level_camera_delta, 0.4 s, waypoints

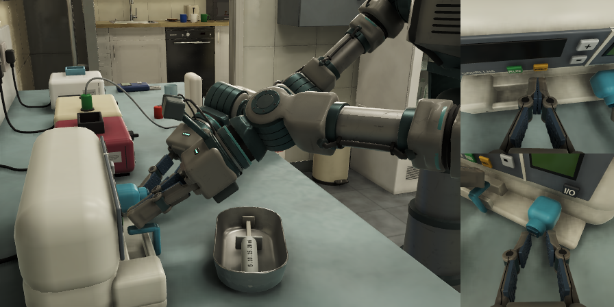R -125 306 694, -55 54 -64, -76 1 65, 25. L -118 276 552, -81 56 -16, -19 1 98, 0. Base. Camera 1225, 0 33 95, 100 0 0

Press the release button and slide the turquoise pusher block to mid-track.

R498506472500501500497 L500517502502501496500 B500500500
